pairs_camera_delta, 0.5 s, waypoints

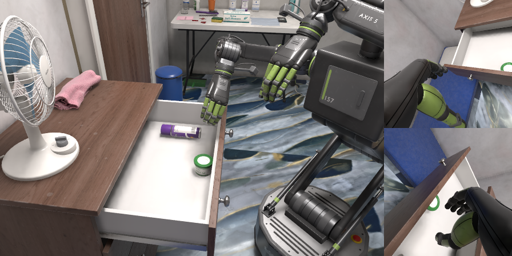R 73 -44 1019, -32 72 61, -4 63 -77, 53, tips 15 14 125, 21 81 125, 4 83 125, -13 83 122, -28 85 109. L 229 -105 765, 0 82 57, 80 -34 49, 96, tips 15 12 123, 21 -106 124, 4 -106 125, -13 -107 122, -28 -104 102. Camera 1445, 0 -82 -57

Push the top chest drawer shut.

R: position x=+72 y=+58 z=-37 rotation rx=+4.4 ry=-13.0 rz=+11.7 grip=-12 thumb thumb_x=+0 thumb_y=+5 thumb_z=-1 index index_x=+0 index_y=-5 index_z=+0 middle middle_x=+0 middle_y=-5 middle_z=+0 ring ring_x=+0 ring_y=-4 ring_z=+0 little little_x=+0 little_y=-5 little_z=+0 | L: position x=+0 y=+1 z=+0 rotation rx=+0.0 ry=-0.1 rz=+0.1
